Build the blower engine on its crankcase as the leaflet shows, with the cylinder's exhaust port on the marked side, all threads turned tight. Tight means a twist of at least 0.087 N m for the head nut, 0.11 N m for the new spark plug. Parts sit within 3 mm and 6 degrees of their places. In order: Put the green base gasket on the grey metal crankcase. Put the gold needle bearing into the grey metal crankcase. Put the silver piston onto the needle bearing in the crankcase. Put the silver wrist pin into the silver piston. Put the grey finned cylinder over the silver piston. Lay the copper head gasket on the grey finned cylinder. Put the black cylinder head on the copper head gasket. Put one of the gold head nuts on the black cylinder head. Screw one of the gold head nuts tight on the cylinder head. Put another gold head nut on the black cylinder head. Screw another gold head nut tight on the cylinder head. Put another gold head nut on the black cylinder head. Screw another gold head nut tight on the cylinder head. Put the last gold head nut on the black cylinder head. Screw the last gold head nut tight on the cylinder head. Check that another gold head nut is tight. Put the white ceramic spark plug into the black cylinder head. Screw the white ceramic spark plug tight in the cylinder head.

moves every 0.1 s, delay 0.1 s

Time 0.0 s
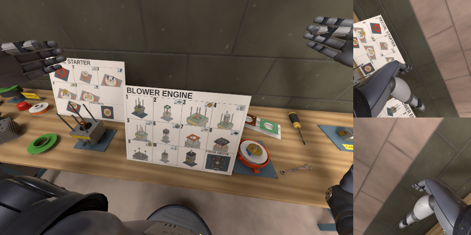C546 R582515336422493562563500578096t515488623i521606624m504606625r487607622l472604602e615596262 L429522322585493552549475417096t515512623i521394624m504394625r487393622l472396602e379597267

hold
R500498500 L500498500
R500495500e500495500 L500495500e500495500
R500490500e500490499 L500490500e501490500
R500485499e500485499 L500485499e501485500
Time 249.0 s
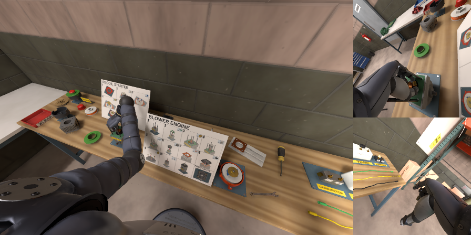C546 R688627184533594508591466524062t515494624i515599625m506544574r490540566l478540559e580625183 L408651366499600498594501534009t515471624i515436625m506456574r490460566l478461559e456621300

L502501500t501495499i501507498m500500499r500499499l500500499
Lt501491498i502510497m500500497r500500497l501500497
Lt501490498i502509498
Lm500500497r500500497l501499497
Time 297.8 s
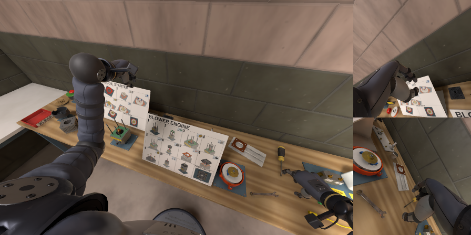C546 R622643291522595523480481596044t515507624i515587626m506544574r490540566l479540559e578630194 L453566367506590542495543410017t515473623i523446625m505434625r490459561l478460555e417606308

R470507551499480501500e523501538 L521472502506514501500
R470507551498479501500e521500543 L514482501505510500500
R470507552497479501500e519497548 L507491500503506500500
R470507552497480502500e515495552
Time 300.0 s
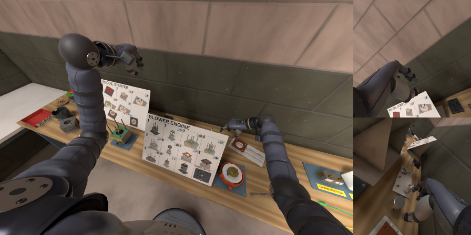C546 R580653360491599514410486541044t515507624i515587626m506544574r490540566l479540559e589611271 L461555368514587548477550416017t515473623i523446625m505434625r490459561l478460555e421599315

R493519497500502500500
R494519498500502500500
R496517499
R498516499500501500500
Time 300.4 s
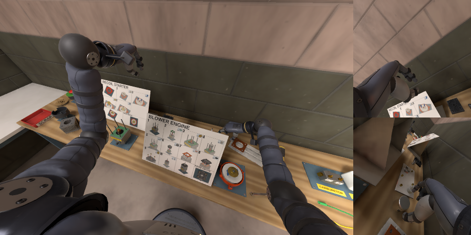C546 R578661359491599514411486543044t515507624i515587626m506544574r490540566l479540559e587614269 L461555368514587548477550416017t515473623i523446625m505434625r490459561l478460555e421599315

R500515499
R501513499
R500506500
hold
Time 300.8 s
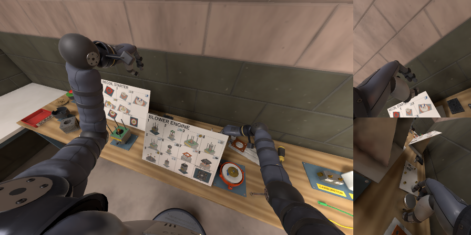C546 R577667359491599514411486544044t515507624i515587626m506544574r490540566l479540559e586615270 L461555368514587548477550416017t515473623i523446625m505434625r490459561l478460555e421599315

R500500500
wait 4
Rt500504500i500496500
hold
Rt500504500i500496500
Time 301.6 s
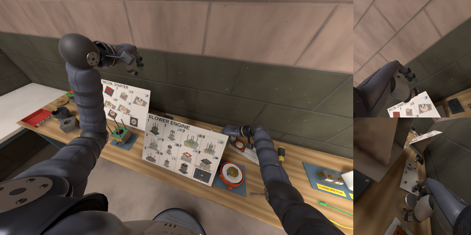C546 R577668359491599514411486544042t515508625i515585626m506544574r490540566l479540559e586615270 L461555368514587548477550416017t515473623i523446625m505434625r490459561l478460555e421599315

Rt500504500i500496500
Ri500496500
Rt500503500i500496500
Rt500503500i500495500
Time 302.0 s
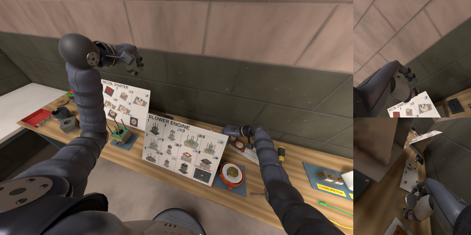C546 R577668359491599514411486544035t515512624i515581626m506544574r490540566l479540559e586615270 L461555368514587548477550416017t515473623i523446625m505434625r490459561l478460555e421599315

Rt500503500i500495500
Rt500504500i500495500
Rt500504500i500494500
Rt500504500i500494500
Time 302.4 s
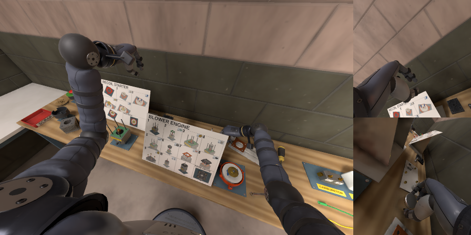C546 R577668359491599514411486544029t515516624i515575626m506544574r490540566l479540559e586615270 L461555368514587548477550416017t515473623i523446625m505434625r490459561l478460555e421599315

Rt500501500i500498500
Rt501509499i501491498m500500498r500500499l500500499
Rt501518497i502483496m500500497r500500497l500500497
Rt502523495i503478494m500500497
Rm500500497r500500497
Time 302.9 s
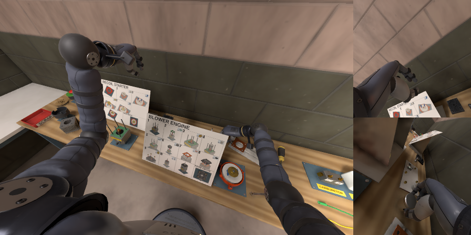C546 R577668359491599514411486544026t515517625i515572625m506544573r490540565l479540558e586615270 L461555368514587548477550416017t515473623i523446625m505434625r490459561l478460555e421599315

Rt502523495i503478494m500500497r500500497l501501498
Ri502478494m500500497l501501498
Rm500500497r500500497l500501498
hold
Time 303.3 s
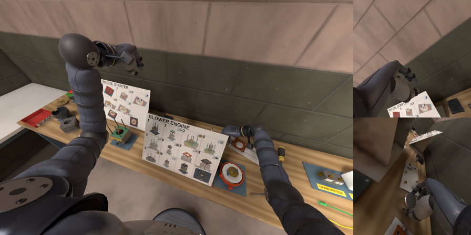C546 R577668359491599514411486544025t515518624i516572625m506544569r490540561l479540555e586615270 L461555368514587548477550416017t515473623i523446625m505434625r490459561l478460555e421599315

Rm500500497r500500497l500500498
R500494500
R500483500m500500497r500501497l500501498
R500474500500501500500
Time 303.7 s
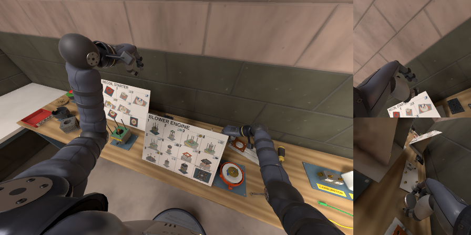C546 R577667359491599514411486544025t515518624i515572625m506544566r490540559l479541553e586615269 L461555368514587548477550416017t515473623i523446625m505434625r490459561l478460555e421599315

R501471500501503499500
R502469500503509499500m500501498r499501499l500500499
R503467500504516500500
R505465499505521501500
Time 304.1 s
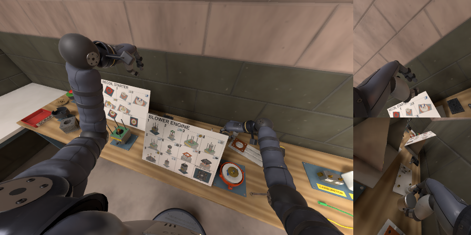C546 R578655359493598517414486550025t515518624i515572625m506544564r490541557l478542552e587616266 L461555368514587548477550416017t515473623i523446625m505434625r490459561l478460555e421599315

R506463500507524501500r500502499
R506462500507526502500
R506461501506526503500
R505461502505526504500e496505493
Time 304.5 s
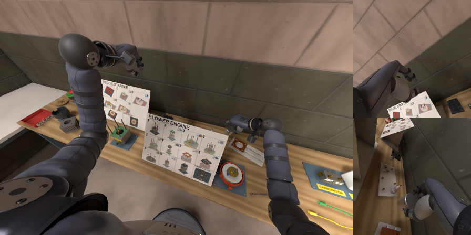C546 R580638360499596527437479575025t515518624i515572625m506545562r490543556l478542551e586623257 L461555368514587548477550416017t515473623i523446625m505434625r490459561l478460555e421599315

R505461502505526505500e495503497
R506461501505526506500e495501502
R506461501504526507500e501497505
R505460502503525508500e506493510
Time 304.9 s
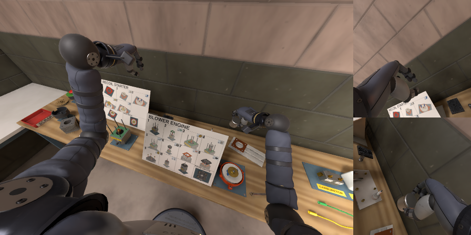C546 R583621361504594534473469591025t515518624i515572625m506545562r490543556l478542551e584624256 L461555368514587548477550416017t515473623i523446625m505434625r490459561l478460555e421599315

R506459502503525509500e502490515
R506460502503526509500e502488519
R505461502503526509500e506483521
R505460502503525509500e509479523
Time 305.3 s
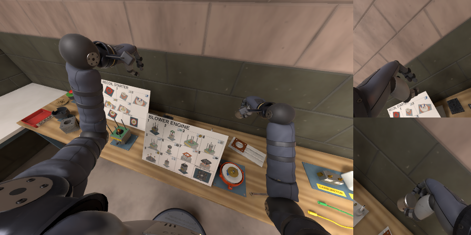C546 R586604362506593536513463592025t515518624i515572625m506545562r490543556l478542551e585620262 L461555368514587548477550416017t515473623i523446625m505434625r490459561l478460555e421599315

R506460502503525509500e507475526
R506460502503525509500e503474528
R505461502503525509500e504470528
R505462502504524508500e507468526
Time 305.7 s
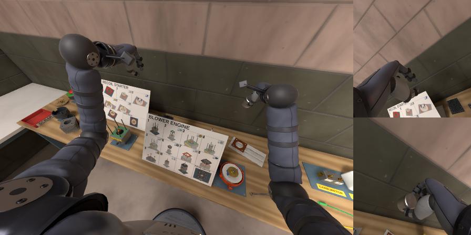C546 R589586363507592538552464578025t515518624i515572625m506545562r490543556l478542551e588610273 L461555368514587548477550416017t515473623i523446625m505434625r490459561l478460555e421599315

R505465502505522507500e505469523
R504471501504518506500e504473518
R503479500503513505500e503479512
R502488500502507503500
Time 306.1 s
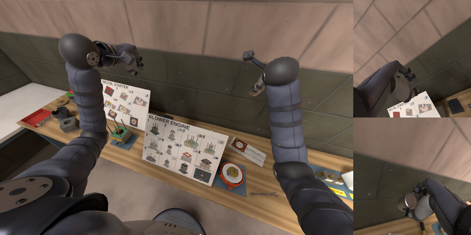C546 R591571363510591541577467554025t515518624i515572625m506545562r490543556l478542551e590597283 L461555368514587548477550416017t515473623i523446625m505434625r490459561l478460555e421599315

R501495500501503501500
R500499500
hold
hold
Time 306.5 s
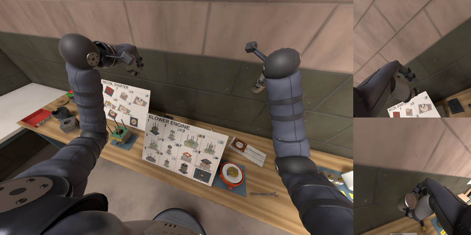C546 R591568364511590542582468547025t515518624i515572625m506545562r490543556l478542551e590594285 L461555368514587548477550416017t515473623i523446625m505434625r490459561l478460555e421599315

Re507496498
Re519488496
Re527482494
Re527480493
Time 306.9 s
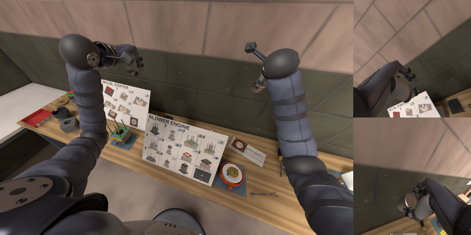C546 R591568364511590542582468548025t515518624i515572625m506545562r490543556l478542551e594591284 L461555368514587548477550416017t515473623i523446625m505434625r490459561l478460555e421599315

Re525479493
Re519483494
hold
hold
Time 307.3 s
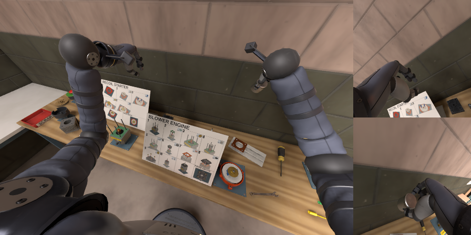C546 R591568364511590542582468547025t515518624i515572625m506545562r490543556l478542551e604583281 L461555368514587548477550416017t515473623i523446625m505434625r490459561l478460555e421599315

hold
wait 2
B500500502
B500500506
B500500513
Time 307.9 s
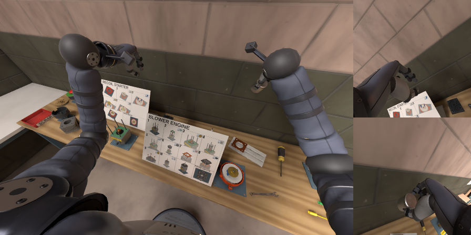C546 R591568364510590542582468548025t515518624i515572625m506545562r490543556l478542551e605583281 L461555368514587548477550416017t515473623i523446625m505434625r490459561l478460555e421599315

B500500521
L498500500 B500500528
R498499500 B500500534
B500500540
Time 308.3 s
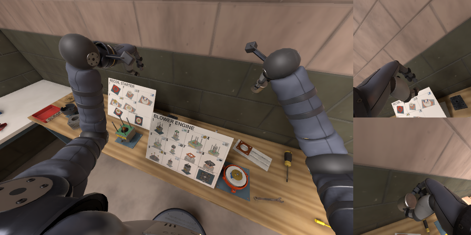C546 R591568364510590542582468548025t515518624i515572625m506545562r490543556l478542551e605583281 L461555368513587548477550416017t515473623i523446625m505434625r490459561l478460555e420599315

R499499500 B500500546
B500500552
B500500557
R498500500 L498500499 B500500562
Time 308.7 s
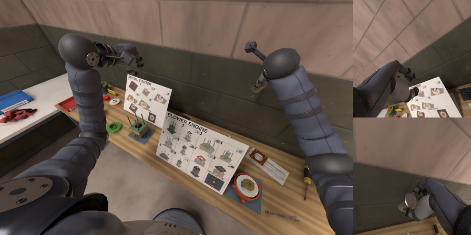C546 R591568364510590542582468548025t515518624i515572625m506545562r490543556l478542551e604583281 L461555368513587548477550416017t515473623i523446625m505434625r490459561l478460555e420599315

B500500566
R499499500 B500500570
B500500574
R499499499500499500500 B500500577
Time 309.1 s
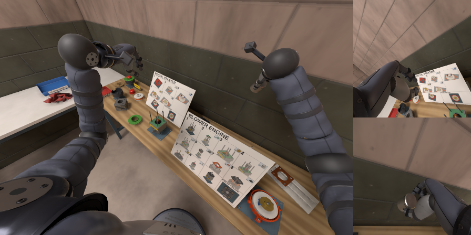C546 R591568364510590542582468548025t515518624i515572625m506545562r490543556l478542551e604583281 L461555368514587548477550416017t515473623i523446625m505434625r490459561l478460555e420599314

Rt501523495 B500500579
B500500581
L499499499 B500500583
B500500583
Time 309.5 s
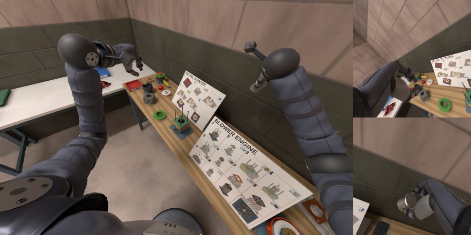C546 R591568364510590542582468548025t514518624i515572625m506545562r490543556l478542551e604583281 L461555368514587548477550416017t515473623i523446625m505434625r490459561l478460555e420599314

L499500499500499500500 B500500583
B500500583
B500500582
B500500580
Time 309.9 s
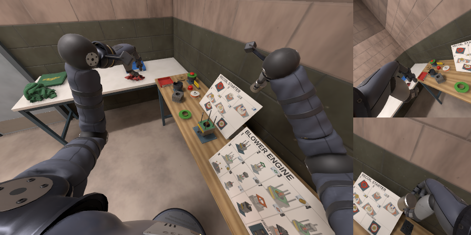C546 R591568364510590542582468548025t514518624i515572625m506545562r490543556l478542551e604583281 L461555368513587548477550416017t515473623i523446625m505434625r490459561l478460555e420599314

L500499500 B500500577
B500500575
L501499499 B500500571
B500500567
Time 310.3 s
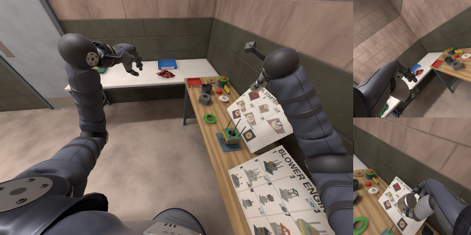C546 R591568364510590542582468548025t514518624i515572625m506545562r490543556l478542551e605583281 L461555368513587548477550416017t515473623i523446625m505434625r490459561l478460555e421599314

B500500563
B500500559
R501500499 B500500553
L501500500 B500500547
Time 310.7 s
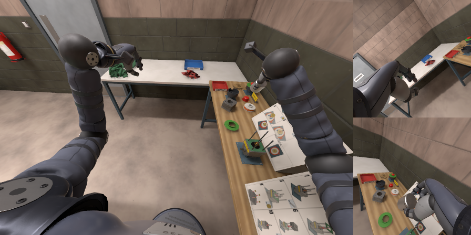C546 R591568364510590542582468548025t514518624i515572625m506545562r490543556l478542551e605583281 L461555368513587548477550416017t515473623i523446625m505434625r490459561l478460555e421599315

B500500541
R502499499 B500500535
B500500529
B500500522
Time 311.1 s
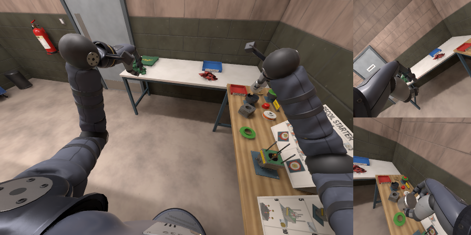C546 R591568364510590542582468548025t514518624i515572625m506545562r490543556l478542551e605583281 L461555368513587548477550416017t515473623i523446625m505434625r490459561l478460555e421599315

B500500515
R501500499500501500500 L502500500500501500500 B500500508
B496500503
B485500500
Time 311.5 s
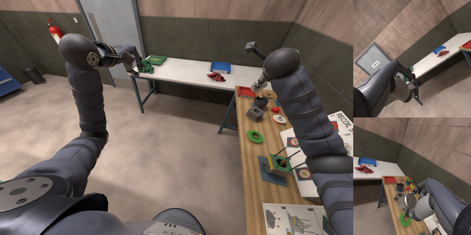C546 R591568364511590542582468548025t514518624i515572625m506545562r490543556l478542551e605583281 L461555368514587548477550416017t515473623i523446625m505434625r490459561l478460555e421599315

B470500499
B457500499
B450500499
B449500499
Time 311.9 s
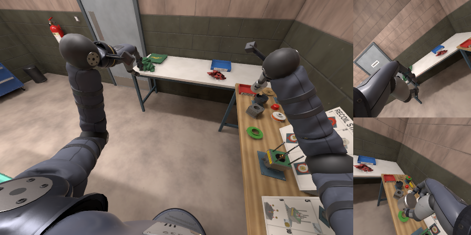C547 R591569363510591541582469548025t514518624i515572625m506545562r490543556l478542551e604583278 L461556367514587547476549416017t515473623i523446625m505434625r490459561l478460555e420599312

L499497495 B455500499
B468500499
R503505509 B485500499
hold
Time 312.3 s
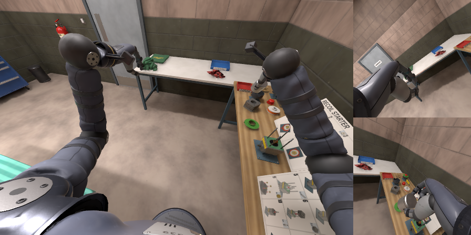C546 R591567364511590543582468547025t514518624i515572625m506545562r490543556l478542551e605583284 L462554368514586549477551417017t515473623i523446625m505434625r490459561l478460555e422599318

hold
hold
hold
Rt503523494
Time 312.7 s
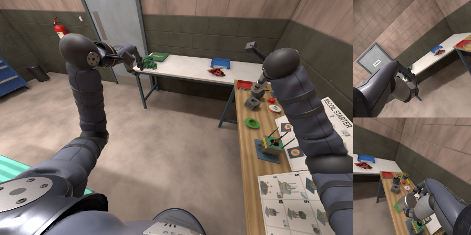C547 R591568363510590541582469548025t514518624i515572625m506545562r490543556l478542551e604583280 L461555368514587547477549416017t515473623i523446625m505434625r490459561l478460555e420599313

hold
hold
hold
hold
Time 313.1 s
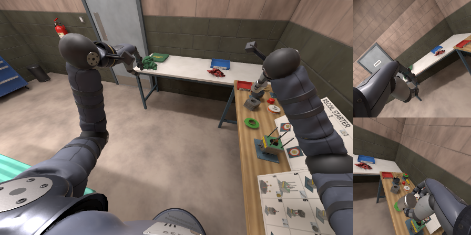C546 R591568364511590542582468548025t515519624i515572625m506545562r490543556l478542551e605583282 L461555368514587548477550416017t515473623i523446625m505434625r490459561l478460555e421599315

R508507497500504501500
R517516494499508501500
R527526493498512502500
R535534494497516503500
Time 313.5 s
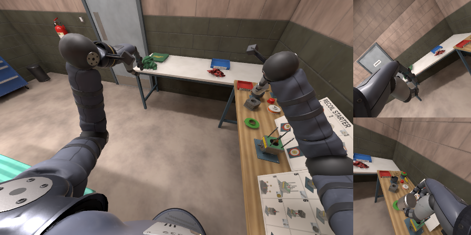C546 R595571363512591541585469543025t515519624i515572625m506545562r490543556l478542551e606584280 L462555368514587548477550416017t515473623i523446625m505434625r490459561l478460555e421599315

R540539493497518503500
R542540491497519503500
R543540490496520503500e505509489
R542539490496520503500e504506492
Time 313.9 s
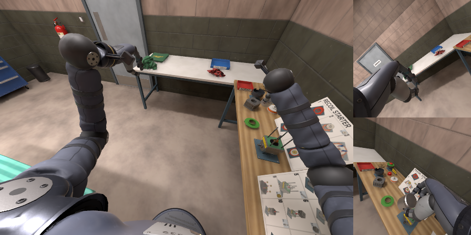C546 R612588359517593533595475521025t515519624i515572625m506545562r490543556l478542551e607591274 L461555368514587548477550416017t515473623i523446625m505434625r490459561l478460555e421599315

R540536489494519504500
R539531487491519504500
R537525485487519505500
R534519483484518506500
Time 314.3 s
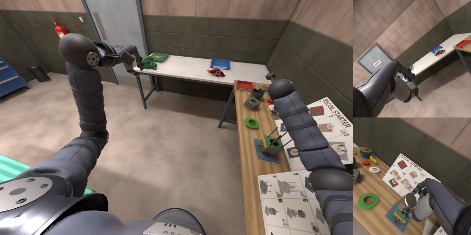C546 R630604354519597517598482494025t515519624i515572625m506545562r490543556l478542551e608593273 L461555368514587548477550416017t515473623i523446625m505434625r490459561l478460555e421599315

R528515483485516505500
R522513486487513504500
R514513491492507503500
R506513496496503501500
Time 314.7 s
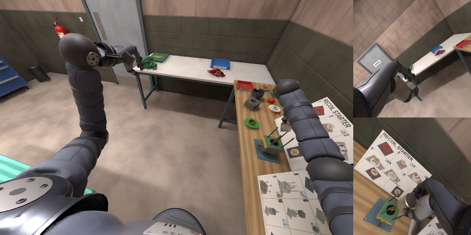C546 R643612346512599491595486473025t515519624i515572625m506545562r490543556l478542551e606587278 L461555368514587548477550416017t515473623i523446625m505434625r490459561l478460555e421599315

R502509498
hold
hold
R500499500
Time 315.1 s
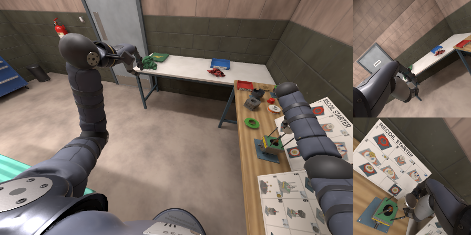C546 R645616345511599488595486471025t515519624i515572625m506545562r490543556l478542551e605587279 L461555368514587548477550416017t515473623i523446625m505434625r490459561l478460555e421599315

hold
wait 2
R500509500501500500500
R500520500
R500530500501499501500
